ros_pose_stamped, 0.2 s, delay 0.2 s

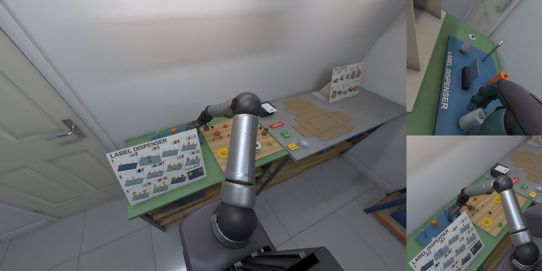R 619 -41 55, 1 3 -100, 38 93 3, 28, tips 15 26 124, 24 69 126, 7 69 126, -10 40 61, -22 40 55. Base. Camera 16 123 763, 62 -25 -75, -37 -93 0
pose: {position: {x: 0.6187, y: -0.0414, z: 0.0549}, orientation: {x: 0.192, y: 0.981, z: 0.015, w: 0.002}}
gripper: {position: 0.0280}
thumb: {thumb_x: 0.0150, thumb_y: 0.0256, thumb_z: 0.1243}
index: {index_x: 0.0240, index_y: 0.0686, index_z: 0.1256}
middle: {middle_x: 0.0067, middle_y: 0.0687, middle_z: 0.1255}
ring: {ring_x: -0.0103, ring_y: 0.0401, ring_z: 0.0614}
little: {little_x: -0.0219, little_y: 0.0398, little_z: 0.0549}
base: {forward: 0.0000, left: 0.0000, turn_left: 0.000}

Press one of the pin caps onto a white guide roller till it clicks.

pose: {position: {x: 0.6277, y: -0.0658, z: 0.1150}, orientation: {x: 0.233, y: 0.972, z: 0.010, w: 0.002}}
gripper: {position: 0.0283}
thumb: {thumb_x: 0.0151, thumb_y: 0.0257, thumb_z: 0.1243}
index: {index_x: 0.0240, index_y: 0.0684, index_z: 0.1256}
ring: {ring_x: -0.0103, ring_y: 0.0401, ring_z: 0.0647}
little: {little_x: -0.0211, little_y: 0.0390, little_z: 0.0596}
